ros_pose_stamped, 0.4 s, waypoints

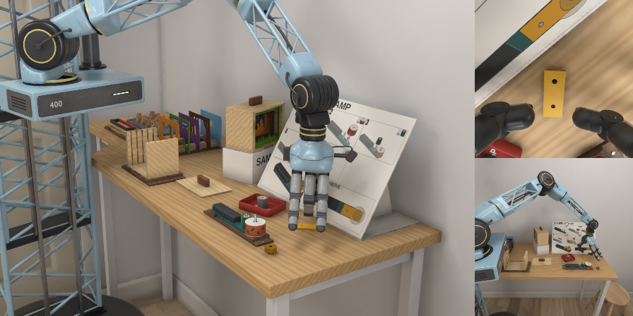R 810 231 47, 0 -1 -100, 59 -80 0, 38, tips 0 -32 158, 30 125 157, 0 29 160, -30 123 158. Base. Camera 1678 -856 609, -68 67 -30, 70 71 0
pose: {position: {x: 0.8095, y: 0.2309, z: 0.0474}, orientation: {x: 0.950, y: 0.313, z: -0.002, w: 0.002}}
gripper: {position: 0.0379}
thumb: {thumb_x: 0.0000, thumb_y: -0.0318, thumb_z: 0.1580}
index: {index_x: 0.0303, index_y: 0.1247, index_z: 0.1570}
middle: {middle_x: 0.0000, middle_y: 0.0294, middle_z: 0.1599}
ring: {ring_x: -0.0303, ring_y: 0.1232, ring_z: 0.1584}
base: {forward: 0.0000, left: 0.0000, turn_left: 0.000}

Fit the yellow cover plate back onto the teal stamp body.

pose: {position: {x: 0.8089, y: 0.2316, z: 0.0079}, orientation: {x: 0.950, y: 0.313, z: 0.001, w: 0.001}}
thumb: {thumb_x: 0.0000, thumb_y: -0.0317, thumb_z: 0.1582}
index: {index_x: 0.0303, index_y: 0.1248, index_z: 0.1577}
middle: {middle_x: 0.0000, middle_y: 0.0294, middle_z: 0.1601}
ring: {ring_x: -0.0303, ring_y: 0.1248, ring_z: 0.1559}
